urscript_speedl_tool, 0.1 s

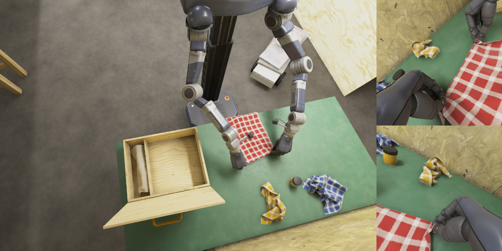R 309 1180 254, 25 97 -3, 25 -9 -97, 0, tips 14 46 124, 22 53 127, 2 48 126, -13 47 122, -27 48 109. L 511 1181 338, -15 99 -5, 19 8 98, 0, tips 20 -47 121, 21 -59 126, 4 -55 124, -13 -51 122, -27 -53 109. Base. Camera 2060, 0 92 39, 100 0 0

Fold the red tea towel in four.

speedl(in_tool([-0.004, 0.035, 0.007, -0.16, -0.08, -0.05]), a=5) # right
rq_move(255) # right
set_thumb([0.000, 0.000, 0.000]) # right
set_index([0.000, 0.000, 0.000]) # right
set_middle([0.000, 0.000, 0.000]) # right
set_ring([0.000, 0.000, 0.000]) # right
set_little([0.000, 0.000, 0.000]) # right
speedl(in_tool([-0.025, -0.048, 0.002, 0.16, 0.03, 0.02]), a=5) # left
rq_move(255) # left
set_thumb([0.000, 0.000, 0.000]) # left
set_index([0.000, 0.000, 0.000]) # left
set_middle([0.000, 0.000, 0.000]) # left
set_ring([0.000, 0.000, 0.000]) # left
set_little([0.000, 0.000, 0.000]) # left
set_base([0.000, 0.000, 0.00])
